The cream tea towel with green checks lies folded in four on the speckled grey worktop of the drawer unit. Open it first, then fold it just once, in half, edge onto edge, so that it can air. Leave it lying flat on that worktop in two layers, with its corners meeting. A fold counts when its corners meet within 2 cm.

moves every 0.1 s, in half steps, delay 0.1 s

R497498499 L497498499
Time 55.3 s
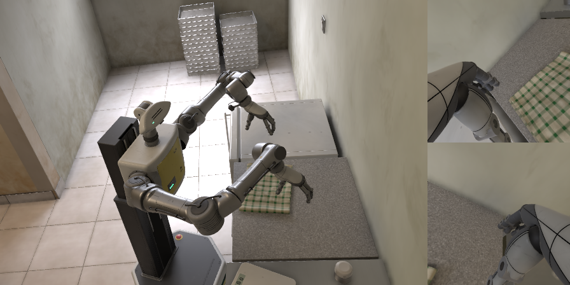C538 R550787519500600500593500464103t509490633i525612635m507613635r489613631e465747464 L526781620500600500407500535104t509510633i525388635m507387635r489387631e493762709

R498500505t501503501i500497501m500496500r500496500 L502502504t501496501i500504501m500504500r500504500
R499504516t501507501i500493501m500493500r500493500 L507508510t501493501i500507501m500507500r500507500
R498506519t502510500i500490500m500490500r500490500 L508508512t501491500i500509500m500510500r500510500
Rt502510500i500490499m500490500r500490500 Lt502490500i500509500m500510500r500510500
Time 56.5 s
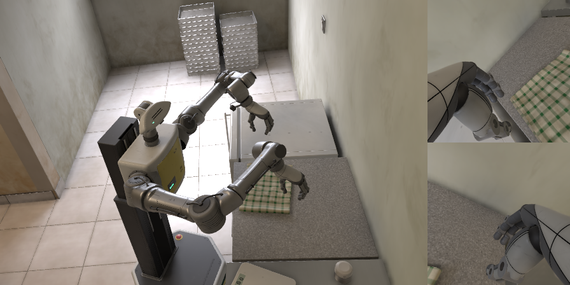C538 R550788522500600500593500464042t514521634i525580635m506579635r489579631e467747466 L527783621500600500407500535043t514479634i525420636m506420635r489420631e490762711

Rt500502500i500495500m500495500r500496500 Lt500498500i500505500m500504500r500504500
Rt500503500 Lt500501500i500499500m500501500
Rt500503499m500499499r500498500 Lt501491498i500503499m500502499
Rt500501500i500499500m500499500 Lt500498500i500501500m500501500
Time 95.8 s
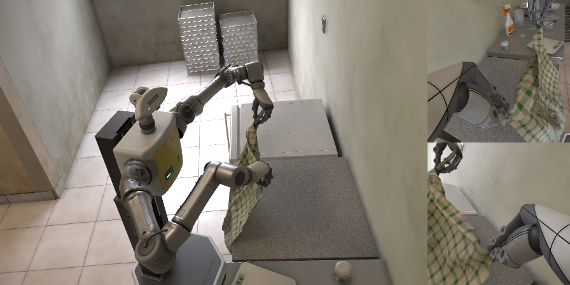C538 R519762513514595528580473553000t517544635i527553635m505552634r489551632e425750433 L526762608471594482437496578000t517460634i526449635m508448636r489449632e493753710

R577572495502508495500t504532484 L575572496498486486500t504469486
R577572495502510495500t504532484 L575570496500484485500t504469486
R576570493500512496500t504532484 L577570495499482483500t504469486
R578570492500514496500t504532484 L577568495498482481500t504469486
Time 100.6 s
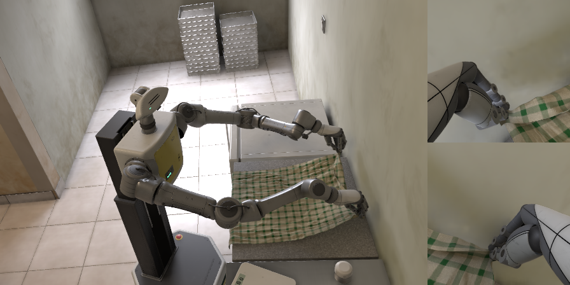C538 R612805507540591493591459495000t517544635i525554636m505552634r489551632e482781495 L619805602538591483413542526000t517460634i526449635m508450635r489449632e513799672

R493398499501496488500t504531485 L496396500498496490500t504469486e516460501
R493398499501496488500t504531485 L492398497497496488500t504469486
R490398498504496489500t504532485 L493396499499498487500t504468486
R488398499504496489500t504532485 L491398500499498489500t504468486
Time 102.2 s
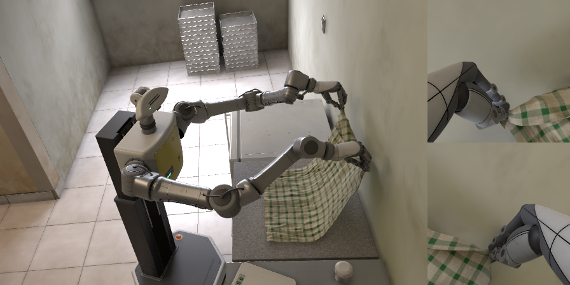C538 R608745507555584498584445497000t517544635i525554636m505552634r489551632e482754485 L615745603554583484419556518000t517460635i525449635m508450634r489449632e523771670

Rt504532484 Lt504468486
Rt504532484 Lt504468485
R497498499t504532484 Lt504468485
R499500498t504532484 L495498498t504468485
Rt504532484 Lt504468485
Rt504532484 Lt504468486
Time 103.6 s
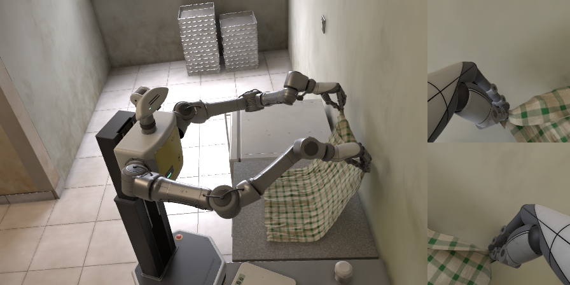C538 R608747507555584498584445497000t517544635i525554636m505552634r489551632e482754485 L615747602553583484419555518000t517460635i526449635m508450634r489449632e522772670

R475544489499496507500t504532484 L477544493503500507500t504468486
R468560488500494509500t504532484 L469558490504502509500t504468486
R460570490501492511500t504532484 L462568489505502511500t504469486
R450574488500490513500t504532484e472540458 L452574491506504513500t504469486
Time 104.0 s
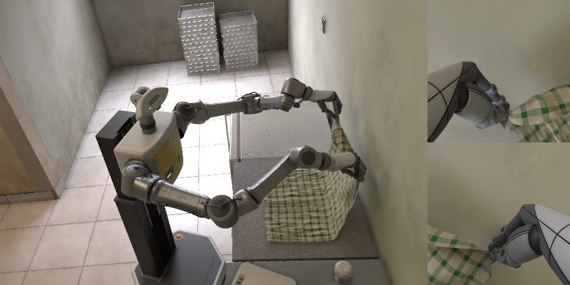C538 R603758505550587500587450501000t517544635i525554636m505552634r489551632e479761480 L609758601549586486416551520000t517460635i525449635m508450634r489449632e521777672

R442574489499488516500t504531484e467532453 L442574494507504515500t504469486
R435570493498488519500t504531484 L433570498508506516500t504469486
R428564496499488521500t504531485 L428564501507506519500t504469486
R420558498499486521500t504531485 L422558503507508521500t504469486
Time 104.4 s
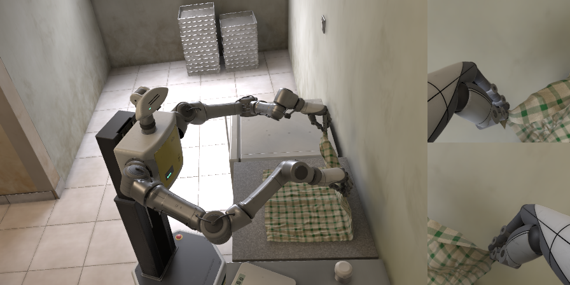C538 R591774504540592502591460508000t517544634i525554636m505552634r489551632e472769469 L597774600539591488412541525000t517460634i525449635m508450635r489449632e516784677

R416556499498486523500t504531485 L418554505508508523500t504469486
R414554500498486523500t504531485 L415554506508508523500t504469486
R415556502498488523500t504531485 L416554508507508521500t504469486e477508531
R419558500499490521500t504531485 L418556509507506521500t504469486
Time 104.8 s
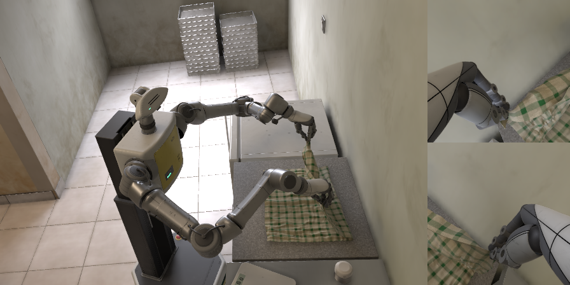C538 R573787504525597503595475517000t518544634i525554636m505552634r489551632e463774460 L579787602524597492409526532000t517460634i526449635m508449635r489449632e511788683

R422562499499492521500t504531485 L422562508507504519500t504469486
R427568499498494519500t504531485 L425566509506504517500t504469486
R431572499499496516500t504531485 L429570509507502515500t504469486
R437576496498500514500t504531485e465528481 L432574510507500515500t504469486
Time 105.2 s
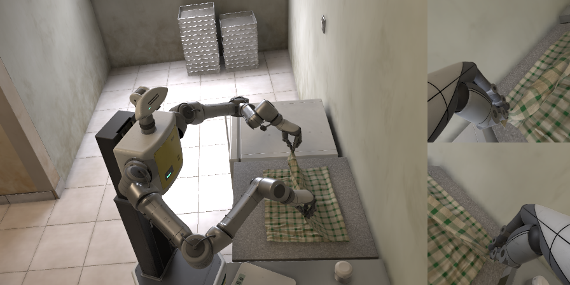C538 R557801504513599503597487523000t518545634i525554636m505553634r489551632e454779453 L562801604512599495407513536000t517460634i526449635m508449635r489449632e505792690

R441576497497500512500t504531485 L435576508504498514500t504469486
R446572497499502512500t504531485 L440572508503498512500t504469486
R452566500498502510500t504531485 L448564507503498507500t504469486
R462552498497502508500t504531485 L459552506503498507500t504469486
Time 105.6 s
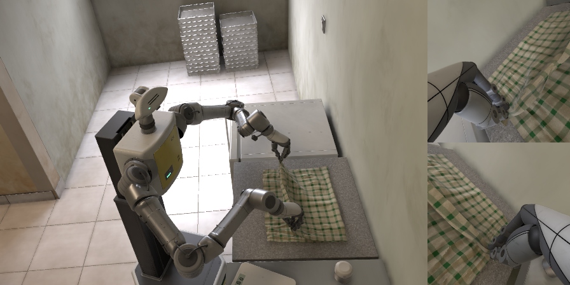C538 R544817503504600501598496522000t518545634i526555636m505553634r489551632e446786449 L549817606504600498406504535000t517460634i526449635m508449635r489449632e497799694

R471538498t504531485 L467540504t504469486
R479526497500500504500t504530485 L478526504502500504500t504469486
R486516498t504530485 L486514502502500504500t504469486
Rt504530485 L494504501t504469486
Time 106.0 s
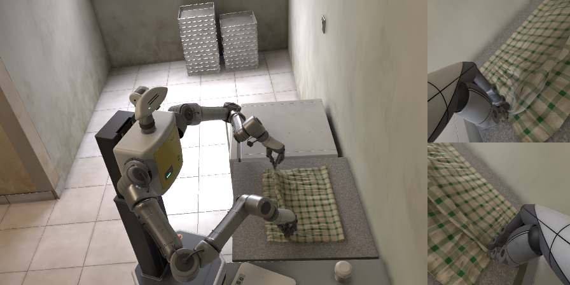C538 R539825503501600500598499521000t518545634i526555636m505553634r489551632e442791448 L543825607501600500406501534000t517460634i526449635m508449635r489449632e492804696

Rt504530485 Lt504469486
Rt504530485 Lt504469486
Rt504530485 Lt504469486
R493500499500502500500t504530485 L496500500t504469486
R478508499500506500500t504530485 L491508500500502500500t504469486
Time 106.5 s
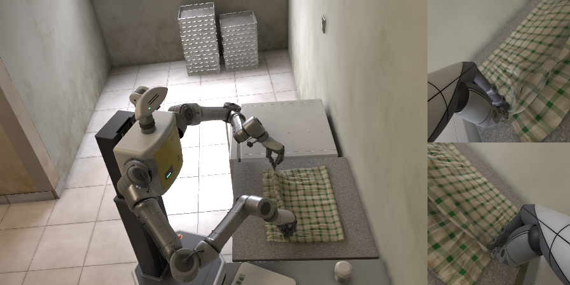C538 R539825503500600501598500521000t518545634i526555636m505553634r489551632e441791448 L543825607500600500406500534000t517460634i526449635m508449635r489449632e492804696

R469516499500510500500t504530485 L485518500t504469486
R471522500500512500500t504530485i494479490 L479526503502496499500t504469486
R480526500498510501500t504530485 L479530503502492499500t504469486
R485528500498506501500t504530485 L485532500500494500500t504469486
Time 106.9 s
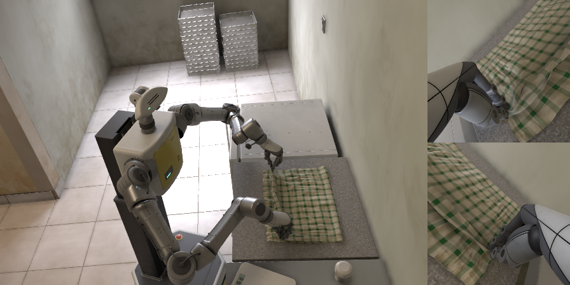C538 R534828503500600501599499515000t518545634i526555636m505553634r489551632e438795447 L540829607500600500406500533000t517460634i526449635m508449635r489449632e490806696

R489522501500504500500t504530485 L491530500500496500500t504469486
R493516499t504530485 L494526501t504469486
R496510500t504530485 L494520501t504469486
R497506499t504530485 L496510502t504469486
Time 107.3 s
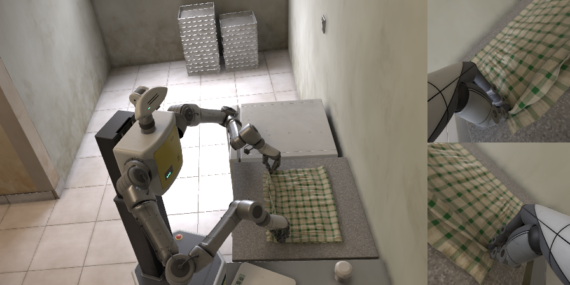C538 R532833503500600500599500511000t518545634i526555636m505553634r489551632e436798448 L538835607500600500405500530000t517460634i525449635m508449635r489449632e487810696

Rt504530485 Lt504469486
Rt504530485 Lt504469485
Rt504530485 Lt504469485
Rt504530485 Lt504469485
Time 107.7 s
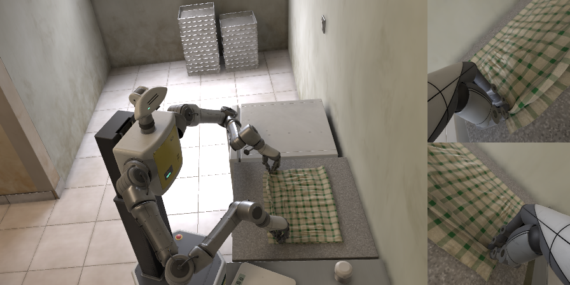C538 R532834503500600500599500511000t518545634i526555636m505553634r489551632e436799448 L538836607501600500405501530000t517460634i525450634m508449635r489449632e486811696

Rt504530485 Lt504468486
Rt502524489i495485493m501497498r500504500 Lt503475489i496510495m498504497r500496500
Rt499503497i499504500m502510501r500514501 L496506502t500494496i499494500m499490500r500485502
Rt497483500i500516500m501521501r500526502 L495506503t498512500i501479501m499479501r500474502
Rt496477501i500518500m500518501r500518500 L494504501t497517501i501477500m499475502r500483499
Rt496479501i499516499m500515500r500507498 L493500499t497519501i500479499m499484500r500492498
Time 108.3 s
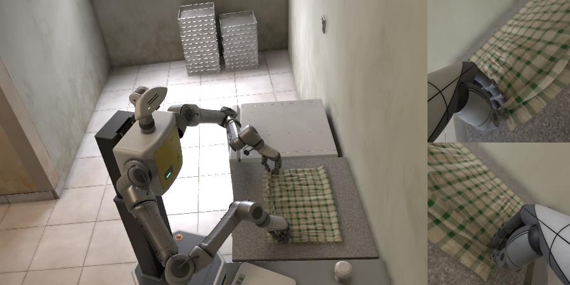C538 R532834503500600500599500511013t516537634i526566636m506568635r489571633e436799448 L538836607500600500405500530013t516465633i525437635m507435635r489428633e486811696

Rt499491500r500504498 L491500500t499508500i499484499m500489499r500496499
Rt500498500 L491500500i499490500m500493500r500496500
L492498502t500499500i500499501m500495500
L492498502i500503501
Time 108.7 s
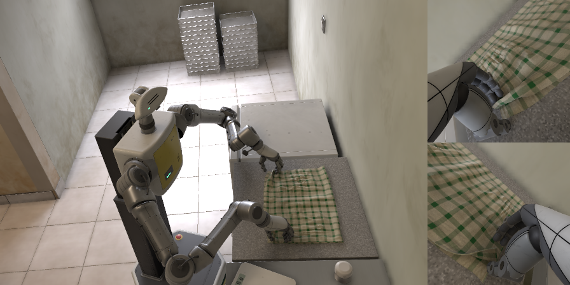C538 R532834503500600500599500511038t514523634i525578635m506578635r489577631e435798448 L536837607501600500405500530042t514477634i524417634m506420635r489422632e485811696

L491500500i501505500m500499500
L491500500i500504500m500502500
L491498500i500504500m500503500
R497494499 L494494501m500504501
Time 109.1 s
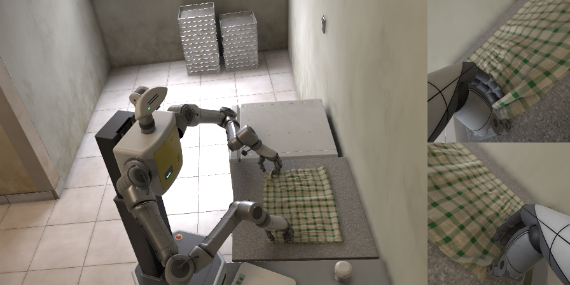C538 R532834503500600500599500511038t514524634i525578635m506578635r489578631e435798448 L535836607501600500405500530039t514476634i525421635m506420635r489422632e485812696

R497488499 L496486500m500502501
R500478500 L496474500
R500470500 L496466500i500499500
R500468500 L494466501e511500490
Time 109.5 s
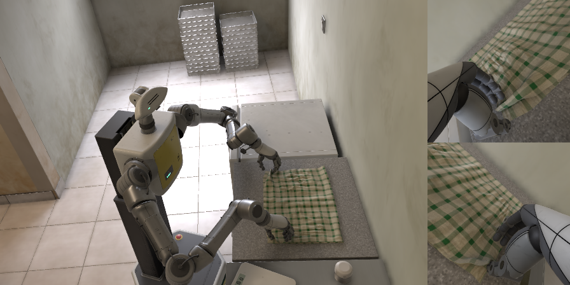C538 R532831503500600500599500511038t514524634i525578635m506578635r489578631e436797448 L534833607500600500405500530037t514476634i525424635m506423636r489422632e486811696

R500472500 L492468497499502498500e495546465
R500474500 L491472495e466622403
R500476500 L490478498e450652358
R500478500 L487486501503498501500e452626350
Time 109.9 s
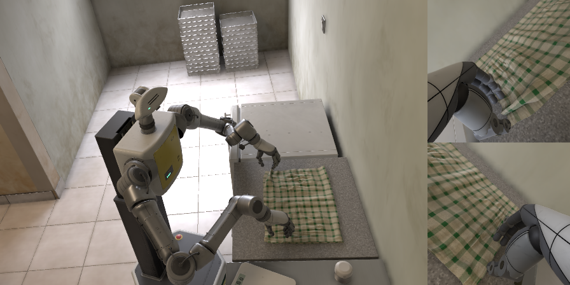C538 R532826503500600500599500511038t514524634i525578635m506578635r489578631e438794447 L533827607501600499405501531037t514476634i525423635m506423636r489422632e484822688

R500484500 L488494503503498501500e469574391
R500492500 L492498502e488530446
hold
R502500504 L503500503500500500500
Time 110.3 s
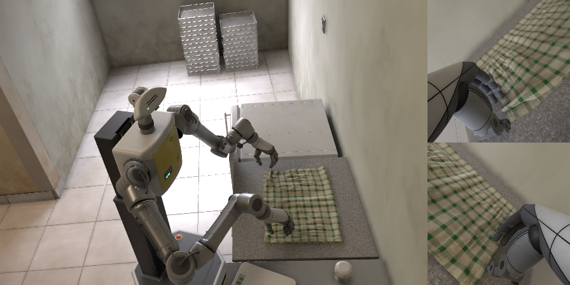C538 R532823503500600500599500511038t514524634i525578635m506578635r489578631e439793447 L531825607501600499405501530037t514476634i525423635m506423636r489422632e476839666

hold
L502500504
R501500502
L501500502
L502500504e498504492
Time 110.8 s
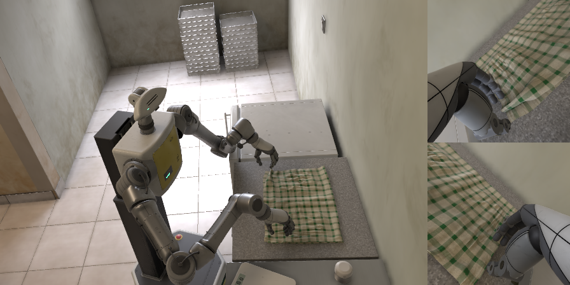C538 R532823503500600500599500511038t514524634i525578635m506578635r489578631e439793447 L531826607501600499405501530037t514476634i525423635m506423636r489422632e476839666

R502496504 L502500504e493506485
R501492502 Le490502489
R501500502 L501500502
hold
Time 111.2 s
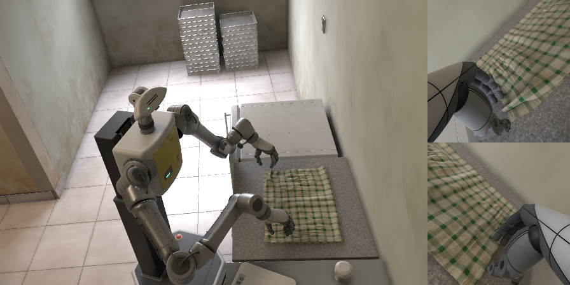C538 R532823503500600500599500511038t514524634i525578635m506578635r489578631e439793447 L531826608501600499405501530037t514476634i525423635m506423636r489422632e475840666

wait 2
R499498503
hold
R501492502e500494500 L501494502e500494500
R501480502e501482502 L501482502e500480500
R499464503e501466502 L499466503e500466500
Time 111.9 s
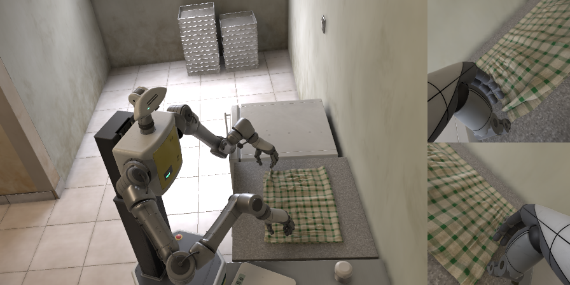C538 R532823503500600500599500511038t514524634i525578635m506578635r489578631e439792447 L532825608501600499405501530037t514476634i525423635m506423636r489422632e475840665

R496452502e503456501 L496452502e504456498
R496442500e504450500 L494442501e511452495
R496448500e503454501 L496446500e509454496
R498456501e503458501 L498456501e504456498
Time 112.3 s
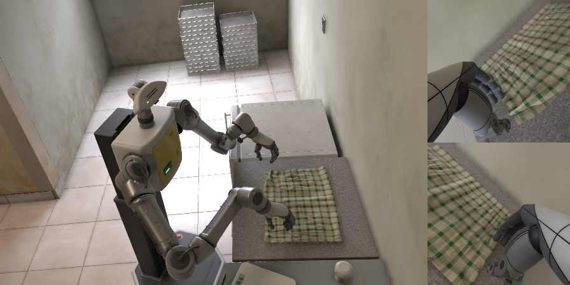C538 R533813503500600500599500511038t514524634i525578635m506578635r489578631e439783446 L532816608501600499405501530037t514476634i525423635m506423636r489422632e476831665

R498460501e501460502 L500460500e500458500
R498456501e503458501 L498456501e502458499
R498456501e503458501 L498456501e501458497
R498456501e503458501 L498458501e502458499
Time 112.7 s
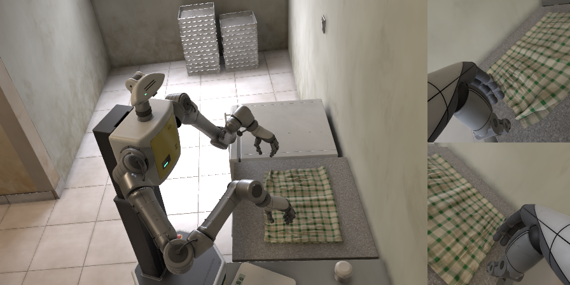C538 R533804503500600500599500511038t514524634i525578635m506578635r489578631e439774446 L532807608501600499405501530037t514476634i525423635m506423636r489422632e477822665

R498460501e501462502 L498462501e500460500
R497460499e501464502 L497462499e500460500
R497460499e501462502 L497460499e499460498
R498464501e501462502 L498464501e494460501
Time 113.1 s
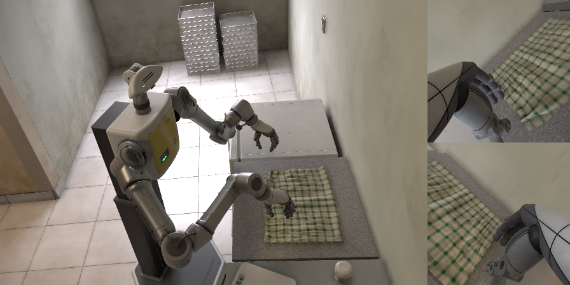C538 R533796503500600500599500511038t514524634i525578635m506578635r489578631e439766446 L532798608501600499405501530037t514476634i525423635m506423636r489422632e477813665

R498478501e499474503 L496478502e491470504
Le495486503
L498496501
hold
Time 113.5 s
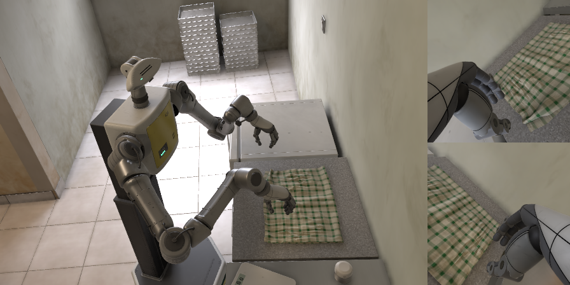C538 R532791503500600500599500511038t514524634i525578635m506578635r489578631e439760447 L532794608501600499405501530037t514476634i525423635m506423636r489422632e475807666

hold
hold
L500508500500502500500t500498500i500502500m500503499r500503500
L504520498t501496500i500504500m500505499r500505500
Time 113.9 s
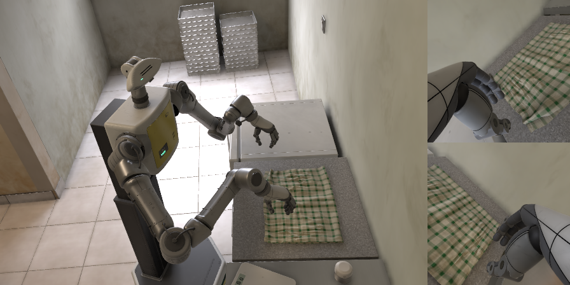C538 R533791503500600500599500511038t514524634i525578635m506578635r489578631e439760447 L532793608501600499405501530037t514476634i525423635m506423636r489422632e475807666

L510536498500504500500i500504500m500504500
L514552496500508500500t500497500i500501500m500501500
L515568495500510500500t501488497i500506498m500503499
L515578495500508500500t500499500i500501500m500501500
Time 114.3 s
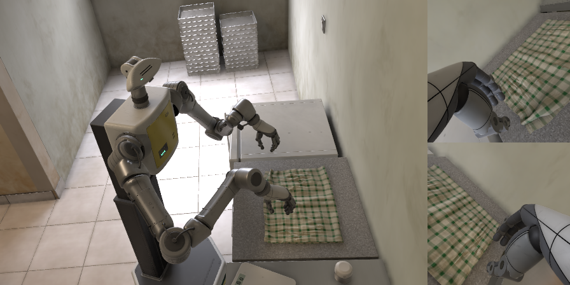C538 R533791503500600500599500511038t514524634i525578635m506578635r489578631e439760447 L534801607500600500406500534029t515472634i525427635m506427635r489426632e470809668

L513582494t500496499i500502500m500501500
L508582494t499505502i500497501m500499501
L500578496i500499500
L497568497502498499500i500499501
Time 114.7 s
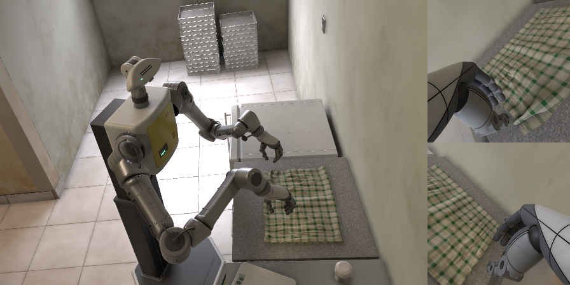C538 R533791503500600500599500511038t514524634i525578635m506578635r489578631e439760447 L537818606499600500407500537023t516468633i525429635m506428635r489427632e461812670

L495548498502496499500t500501500
L497532497499496498500
L497526499
L498528501
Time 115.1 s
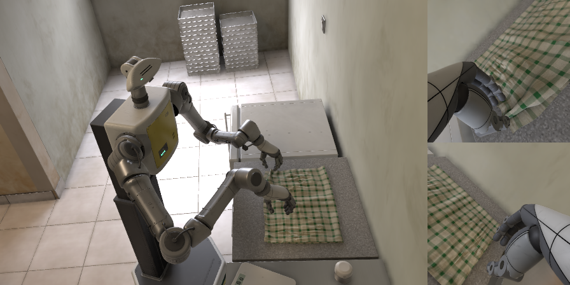C538 R533791503500600500599500511038t514524634i525578635m506578635r489578631e439760447 L537830605500600500406500535028t515471634i525428636m506428635r489427632e455814670

L497524499
L497520499
L498510501
hold
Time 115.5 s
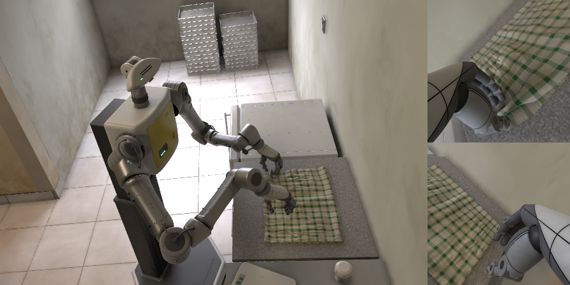C538 R533791503500600500599500511038t514524634i525578635m506578635r489578631e439760447 L537835605500600500406500535028t515471634i525428636m506428635r489427632e452815670

hold
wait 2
L499498503
hold
hold
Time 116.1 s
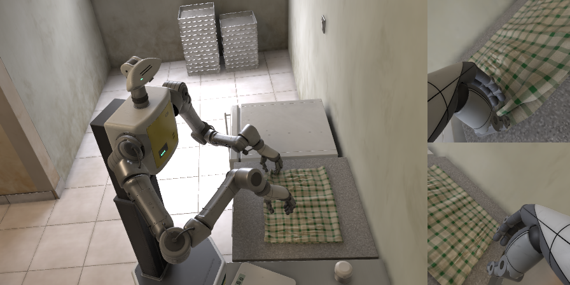C538 R533791503500600500599500511038t514524634i525578635m506578635r489578631e439760447 L537836605500600500406500535028t515471634i525428636m506428635r489427632e452815670

hold
Lt501496500i500505500m500504500r500504500
Lt501495500i500506500m500505500r500506500
Lt501495500i500507500m500505500r500506500
Lt501496500i500507500m500505500r500506500
Lt501496500i500507500m500505500r500506500
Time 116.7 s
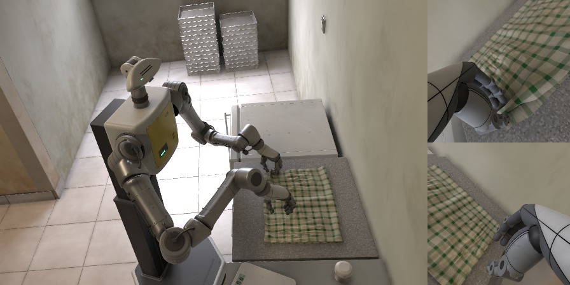C538 R533791503500600500599500511038t514524634i525578635m506578635r489578631e439760447 L537836605500600500406500535018t516467634i525434636m506432636r489432632e452815670

Lt501496500i500507499m500505500r500506500
Lt501496500i500507499m500505500r500506500
Lt501496500i500506500m500506500r500506500
Lt501496500i500505500m500506500r500506500
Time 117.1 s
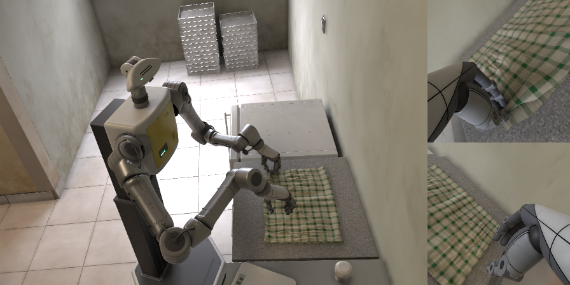C538 R533791503500600500599500511038t514524634i525578635m506578635r489578631e439760447 L537836605500600500406500535005t517462634i525443635m506439636r489440632e452815670

Lt501496500i500505499m500506500r500506499
Lt501495500m500506500r500505499
Lt501494500m500505499
Lt501496499m500502499
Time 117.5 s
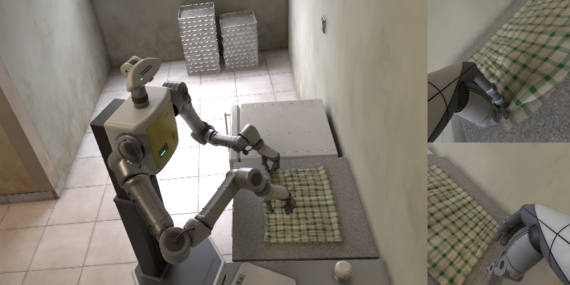C538 R533791503500600500599500511038t514524634i525578635m506578635r489578631e439760447 L537836605500600500406500535000t517460635i526446636m506445636r489447631e452815670

Lt502485495i497509497m500506497
Lt503473489i495515493m499510495
Lt504465484i494520491m499512494
Lt504465484
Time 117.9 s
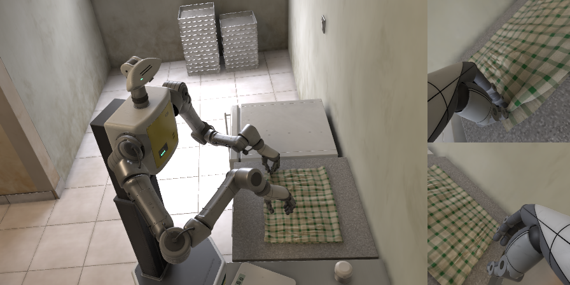C538 R533791503500600500599500511038t514524634i525578635m506578635r489578631e439760447 L537836605500600500406500535000t517459635i522445636m506446636r489449631e452815670

Lt504466484i497521490
Lt504466484i495519491
Lt504466484
Lt504466484i494518491
Lt504466484
Lt504466484
Lt504466484
Lt504466484
Lt504466484
Lt504466484
Lt504466484
Lt504466484
Lt504466484
L500496500501500502500t504466484
L500488500503500505500t504466484
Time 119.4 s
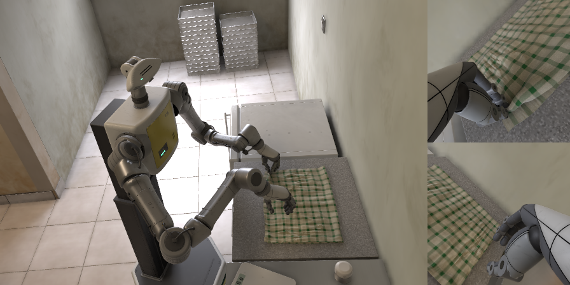C538 R533791503500600500599500511038t514524634i525578635m506578635r489578631e439760447 L537835605500600500406500535000t517458635i526447635m507446637r489449631e452815670

L500482500505500511500t504466484
L501476497507500519500t504466484
L500474496509500524500t504466484
L498474496511500528500t504466484
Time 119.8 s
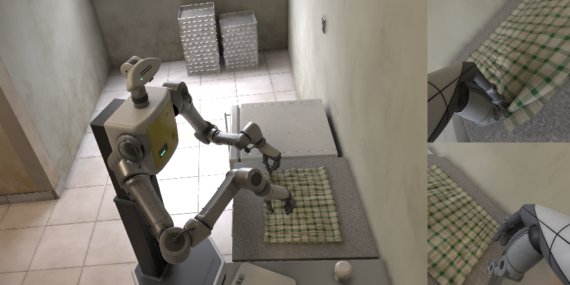C538 R533791503500600500599500511038t514524634i525578635m506578635r489578631e439760447 L537833605492600503407491535000t517458635i526447635m507446637r489449631e458814668

L497480499508500523500t504466484
Lt504466484
Lt504466484
L498498501t504466484
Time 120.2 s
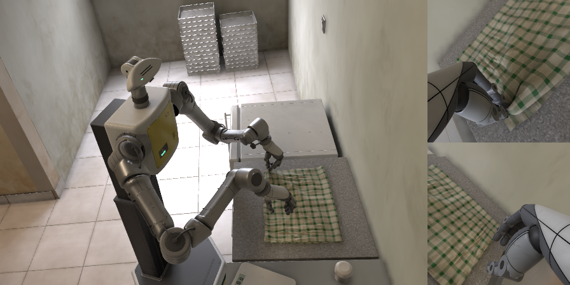C538 R533791503500600500599500511038t514524634i525578635m506578635r489578631e439760447 L536829605477597508409476534000t517458635i526447635m507446637r489449631e468812664

Lt504466484
Lt504466484
Lt504468485i494517492
L501498502t502479491i497508496m499504496r500495501
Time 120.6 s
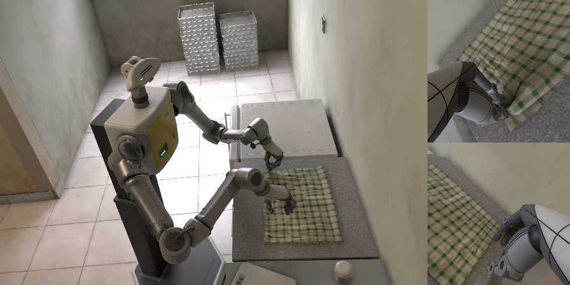C538 R533791503500600500599500511038t514524634i525578635m506578635r489578631e439760447 L537829605477597508409476534000t517458635i526447635m507446637r489449631e468812664

L502498504t500497497i499492501m500492499r500489501
L503500503t499508499i499487501m500489500r500484501
L503500501t498511500i499487499m500488499r500489500
L503498501i499491499
